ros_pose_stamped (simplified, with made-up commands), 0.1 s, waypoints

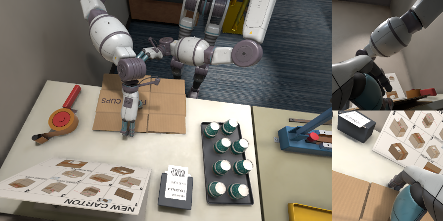R 750 -119 25, -7 0 -100, 100 4 -7, 118, tips 22 -9 152, 30 130 153, 6 130 154. L 494 -231 48, 81 -44 -39, -48 -14 -87, 14, tips 19 -43 152, 30 -77 155, 6 -77 154. Base. Camera 1032 103 784, -44 -12 -89, -32 95 3
right_pose: {position: {x: 0.7504, y: -0.1185, z: 0.0246}, orientation: {x: -0.692, y: -0.721, z: 0.024, w: 0.027}}
right_gripper: {position: 0.1182}
right_thumb: {thumb_x: 0.0220, thumb_y: -0.0086, thumb_z: 0.1517}
right_index: {index_x: 0.0299, index_y: 0.1300, index_z: 0.1535}
right_middle: {middle_x: 0.0057, middle_y: 0.1300, middle_z: 0.1539}
left_pose: {position: {x: 0.4944, y: -0.2308, z: 0.0483}, orientation: {x: -0.547, y: 0.627, z: -0.518, w: 0.196}}
left_gripper: {position: 0.0141}
left_thumb: {thumb_x: 0.0188, thumb_y: -0.0428, thumb_z: 0.1523}
left_index: {index_x: 0.0296, index_y: -0.0773, index_z: 0.1545}
left_middle: {middle_x: 0.0060, middle_y: -0.0772, middle_z: 0.1543}
base: {forward: 0.0000, left: 0.0000, turn_left: 0.000}

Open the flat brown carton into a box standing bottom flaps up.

right_pose: {position: {x: 0.7487, y: -0.1201, z: 0.0192}, orientation: {x: -0.693, y: -0.720, z: 0.028, w: 0.031}}
right_gripper: {position: 0.1167}
right_thumb: {thumb_x: 0.0215, thumb_y: -0.0086, thumb_z: 0.1517}
right_index: {index_x: 0.0300, index_y: 0.1295, index_z: 0.1536}
right_middle: {middle_x: 0.0057, middle_y: 0.1265, middle_z: 0.1550}
left_pose: {position: {x: 0.4942, y: -0.2309, z: 0.0374}, orientation: {x: -0.550, y: 0.628, z: -0.515, w: 0.196}}
left_gripper: {position: 0.0183}
left_thumb: {thumb_x: 0.0218, thumb_y: -0.0386, thumb_z: 0.1536}
left_index: {index_x: 0.0296, index_y: -0.0775, index_z: 0.1546}
left_middle: {middle_x: 0.0060, middle_y: -0.0774, middle_z: 0.1543}
base: {forward: -0.0006, left: -0.0002, turn_left: 0.000}
